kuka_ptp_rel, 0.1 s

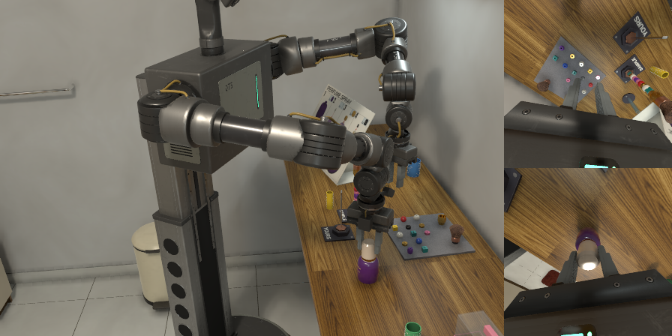R joints 87 -4 -114 81 -66 0 -92, 497 1 108, 0 0 -100, 100 -5 0, 37. L joints 101 29 -115 107 -69 3 -131, 500 220 202, 0 0 -100, -89 45 0, 28. Torso joints 835. Base. Camera 821 -1089 907, -47 76 -44, 87 50 -7

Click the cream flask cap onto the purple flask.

R: GRIP(22.0)
